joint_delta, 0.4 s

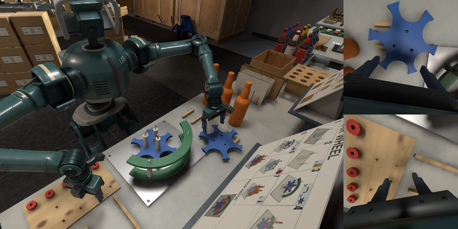R joints 97 74 -110 122 -96 77 -69, 364 -317 62, 0 0 -100, 89 47 0, 60. L joints 106 51 -121 98 -91 64 30, 512 286 78, 17 2 -98, -26 -96 -7, 110. Torso joints 367. Base. Camera 765 -373 724, -48 59 -65, 76 65 3

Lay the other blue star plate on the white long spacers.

L494500499498495494501500 B500500500
